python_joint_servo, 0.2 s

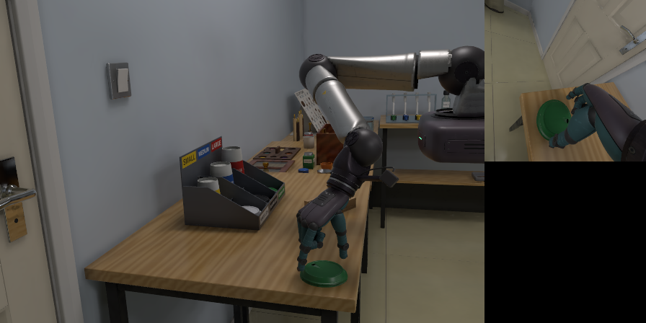R joints 4 89 64 116 -142 59 89, 346 362 37, 0 0 -100, 70 71 0, 61, tips 15 -5 125, 15 98 125, 6 44 74, -10 40 66, -21 39 60. Torso joints 762. Base. Camera 229 1168 427, 31 -92 -22, -95 -31 -5
arm.servo_j([0.068, 1.553, 1.123, 2.032, -2.485, 1.032, 1.549])
arm.gripper.move(0.061)
arm.move_thumb(0.015, -0.005, 0.125)
arm.move_index(0.015, 0.098, 0.125)
arm.move_middle(0.006, 0.044, 0.074)
arm.move_ring(-0.010, 0.040, 0.066)
arm.move_little(-0.021, 0.039, 0.060)
torso.move(0.762)
base.move(0.000, 0.000, 0.000)

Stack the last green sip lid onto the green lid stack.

arm.servo_j([0.068, 1.583, 1.096, 2.020, -2.527, 1.026, 1.562])
arm.move_thumb(0.015, -0.004, 0.125)
arm.move_index(0.015, 0.099, 0.125)
arm.move_little(-0.021, 0.040, 0.059)
